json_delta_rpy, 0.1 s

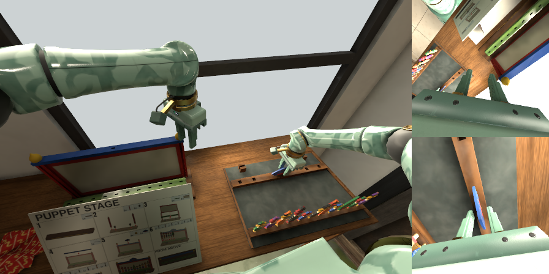R 405 -506 60, 0 0 -100, 99 -10 0, 30. L 435 -74 362, 1 1 -100, 88 48 1, 37. Base. Camera 105 -26 689, 69 -22 -69, -31 -95 0

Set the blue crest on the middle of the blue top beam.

{"right": {"position": {"x": 0.1, "y": 0.5, "z": -1.5}}}
